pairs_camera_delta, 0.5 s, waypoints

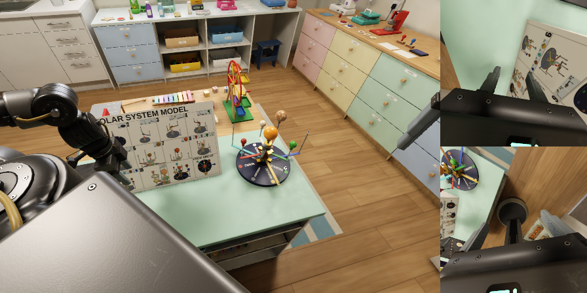R 327 17 268, 0 67 74, 81 44 -39, 110. L -309 90 647, 18 63 76, -24 -72 65, 54. Base. Head 36 48. Camera 682, 0 -67 -74

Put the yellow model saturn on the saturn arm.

R: position x=+1 y=+0 z=+0 | L: position x=-143 y=+48 z=-44 rotation rx=+0.3 ry=+6.8 rz=+5.2 | base forward=+0 left=+0 turn_left=+0.0
